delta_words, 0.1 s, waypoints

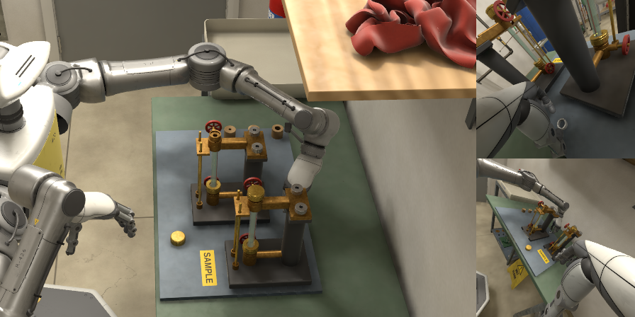R -227 1175 1010, 0 100 0, 85 0 52, 104, tips 9 -10 133, 25 112 135, 7 113 135, -11 113 131. L 215 1435 1366, 0 100 0, 42 0 91, 20, tips 16 -25 122, 17 -76 124, 7 -47 80, -11 -43 71. Base. Camera 1472, 3 68 73, 100 -5 0

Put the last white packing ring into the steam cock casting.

R right 0 cw 1t500500500i500500500 L left 1 down 24 away 1 close 1t500500500m500500500r500500500 B500500500
